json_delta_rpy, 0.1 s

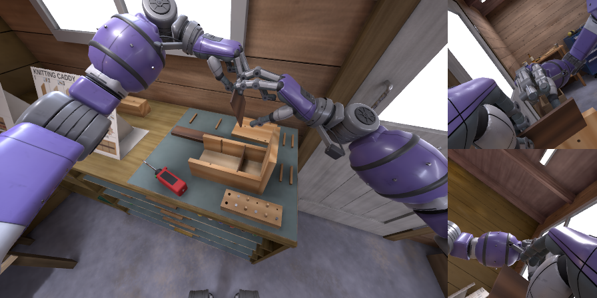R 468 -57 304, 29 86 -42, 14 40 91, 92, tips 14 -7 124, 24 100 125, 6 100 125, -10 41 66. L 528 -35 312, -12 -42 -90, 21 87 -44, 0, tips 15 -38 124, 23 -54 126, 7 -53 126, -10 -42 56. Base. Head 0 49. Camera 161 0 500, 66 0 -75, 0 -100 0

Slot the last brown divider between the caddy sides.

{"right": {"position": {"x": -1.5, "y": -6.6, "z": 2.4}, "rotation": {"roll": -0.5, "pitch": 0.3, "yaw": -0.3}}, "left": {"position": {"x": -0.4, "y": 3.4, "z": -5.7}, "rotation": {"roll": 1.5, "pitch": -0.2, "yaw": -0.2}}}
